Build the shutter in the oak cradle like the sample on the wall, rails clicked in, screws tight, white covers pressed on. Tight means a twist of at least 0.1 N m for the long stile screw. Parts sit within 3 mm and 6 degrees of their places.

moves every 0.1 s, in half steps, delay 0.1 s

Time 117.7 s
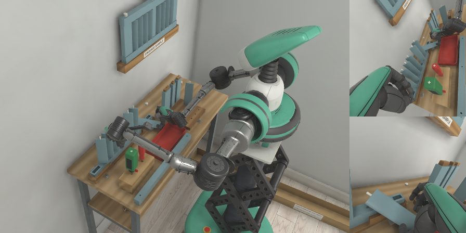C543 R488808570456588519487473595036t515511612i515582613m506543574r490540566l479539560e568754599 L458747469501600500525500403000t515458623i521446624m504447622r490460567l478461560e536714415

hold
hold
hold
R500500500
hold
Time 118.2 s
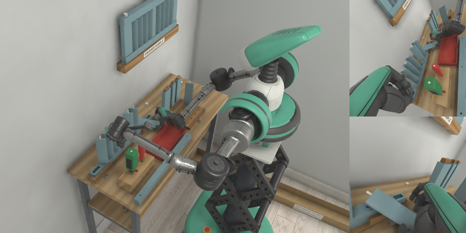C543 R488809570456588519487473595036t515511612i515582613m506543574r490540566l479539560e569756598 L458747469501600500525500403000t515458623i521446624m504447622r490460567l478461560e536714415

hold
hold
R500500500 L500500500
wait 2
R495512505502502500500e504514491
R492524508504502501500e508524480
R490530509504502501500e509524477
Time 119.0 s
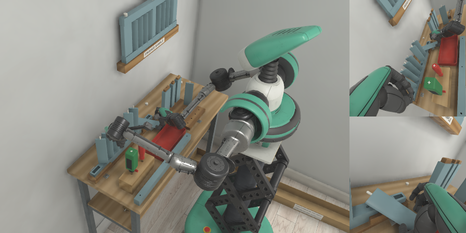C543 R487810571456588520488473595036t515511612i515582613m506543574r490540566l479539560e569757597 L458747469501600500525500403000t515458623i521446624m504447622r490460567l478461560e536714415

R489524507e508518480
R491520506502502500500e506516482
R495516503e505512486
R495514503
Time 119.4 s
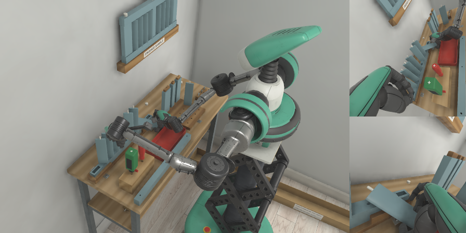C543 R485816572456587522489470595036t515511612i515582613m506543574r490540566l479539560e571761593 L458747469501600500525500403000t515458623i521446624m504447622r490460567l478461560e536714415

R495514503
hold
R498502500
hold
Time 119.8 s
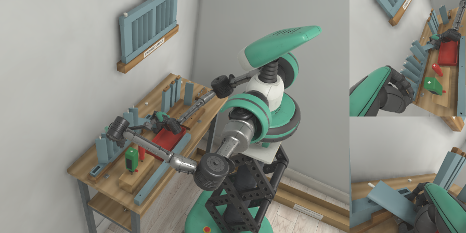C543 R484818573456587522489470595036t515511612i515582613m506543574r490540566l479539560e571762591 L458747469501600500525500403000t515458623i521446624m504447622r490460567l478461560e536714415

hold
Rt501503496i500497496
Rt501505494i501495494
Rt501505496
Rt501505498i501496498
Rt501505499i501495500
